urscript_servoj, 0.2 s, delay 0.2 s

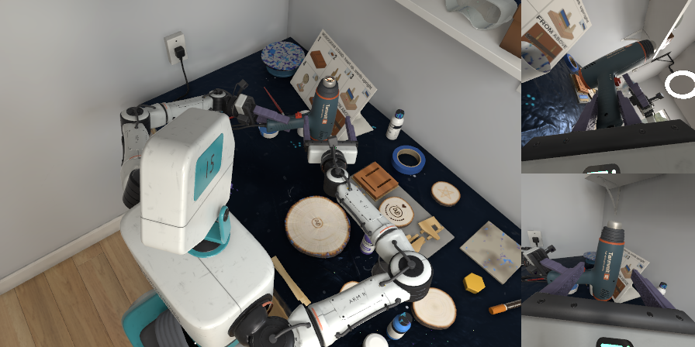R joints 97 20 -101 97 9 -28 -89, 607 141 256, 66 73 -18, 74 -67 0, 112. L joints 58 67 -72 74 2 62 145, 561 265 175, 38 -92 3, -29 -8 95, 42. Torso joints 253. Base. Camera -114 -390 1197, 38 44 -81, 76 -66 0
servoj([1.6980, 0.3531, -1.7706, 1.7000, 0.1601, -0.4801, -1.5454]) # right
rq_move(31) # right
servoj([1.0104, 1.1611, -1.2633, 1.2942, 0.0296, 1.0864, 2.5259]) # left
rq_move(171) # left
set_torso([0.253])
set_base([0.000, 0.000, 0.0000])

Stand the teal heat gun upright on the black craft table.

servoj([1.6625, 0.1803, -1.7737, 1.4384, 0.1628, -0.3945, -1.5476]) # right
servoj([1.0011, 1.1589, -1.2568, 1.2931, 0.0440, 1.0910, 2.5080]) # left
rq_move(190) # left
set_base([0.000, 0.000, 0.0005])
